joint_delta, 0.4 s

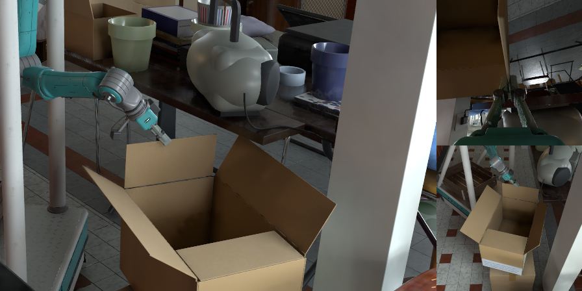R joints 36 -14 117 38 -86 120, 693 -109 689, 56 35 -75, -47 88 6, 3. Camera 804 -1916 1426, 2 92 -38, 100 1 8

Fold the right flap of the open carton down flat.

R555603378574382545531
